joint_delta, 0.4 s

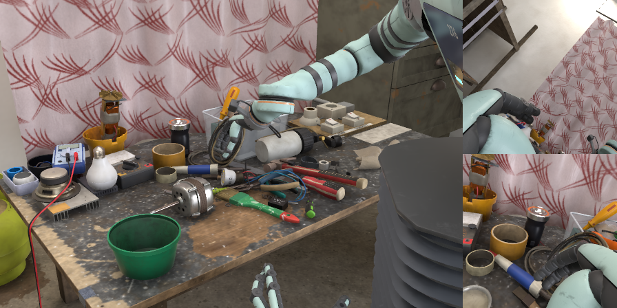R joints 18 70 -18 113 164 78 -68, 547 -444 105, 47 14 -87, 32 -95 2, 49, tips 12 8 105, 17 70 106, 3 70 105. L joints 16 56 -46 106 2 58 74, 360 121 163, -14 -98 12, -96 10 -27, 81, tips 13 10 103, 18 -89 104, 3 -89 105. Torso joints 16. Camera 384 619 550, 12 -91 -39, -99 -13 0

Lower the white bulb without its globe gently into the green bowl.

R431300717473499518163501t500500500i500501500m500500500 L500500500499500501500500
